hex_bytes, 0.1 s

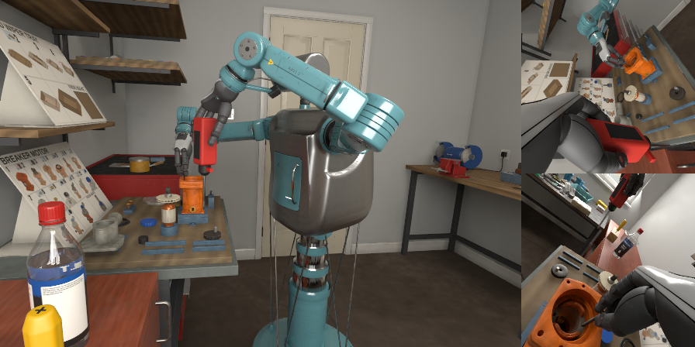R -256 204 1043, 3 100 -5, -9 -5 -99, 0, tips 15 38 124, 25 52 126, 7 54 126. L -126 61 718, -26 94 -22, 64 0 -77, 36, tips 16 -20 124, 21 -71 126, 4 -72 125. Base. Camera 392, 1 19 98, 100 -3 0

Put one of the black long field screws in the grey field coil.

800800800800800800FED800800800800800800800800800800800800800800800C65800800800800800800800800800800800800
